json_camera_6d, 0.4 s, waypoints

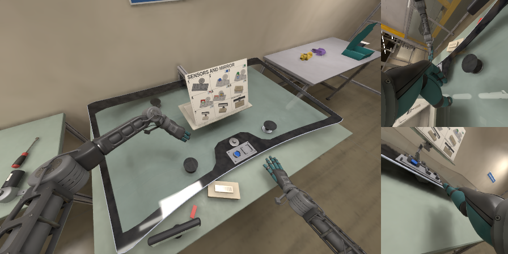R 472 289 757, 5 31 95, 2 -95 31, 28, tips 57 103 74, 27 140 101, 4 153 102, -18 145 97. L -52 55 728, 24 26 93, -83 -45 34, 39, tips 15 -20 124, 22 -74 125, 4 -74 125, -13 -75 122. Base. Camera 1654, 0 -60 -80
{"right": {"position": [0.472, 0.289, 0.757], "rotation": [-0.998, -0.006, 0.055, 0.022, -0.952, 0.306], "gripper": 0.028, "thumb": [0.057, 0.103, 0.074], "index": [0.027, 0.140, 0.101], "middle": [0.004, 0.153, 0.102], "ring": [-0.018, 0.145, 0.097]}, "left": {"position": [-0.052, 0.055, 0.728], "rotation": [-0.506, 0.856, -0.107, -0.828, -0.447, 0.339], "gripper": 0.039, "thumb": [0.015, -0.020, 0.124], "index": [0.022, -0.074, 0.125], "middle": [0.004, -0.074, 0.125], "ring": [-0.013, -0.075, 0.122]}, "base": [0.000, 0.000, 0.000]}

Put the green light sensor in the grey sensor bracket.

{"right": {"position": [0.491, 0.288, 0.767], "rotation": [-0.999, -0.040, 0.025, 0.045, -0.958, 0.282], "gripper": 0.028, "thumb": [0.056, 0.104, 0.074], "index": [0.026, 0.143, 0.098], "middle": [0.004, 0.154, 0.102], "ring": [-0.018, 0.145, 0.098]}, "left": {"position": [-0.052, 0.055, 0.728], "rotation": [-0.506, 0.856, -0.107, -0.828, -0.447, 0.339], "gripper": 0.039, "thumb": [0.015, -0.020, 0.124], "index": [0.021, -0.075, 0.125], "middle": [0.004, -0.074, 0.125], "ring": [-0.013, -0.075, 0.122]}, "base": [0.000, 0.000, 0.000]}
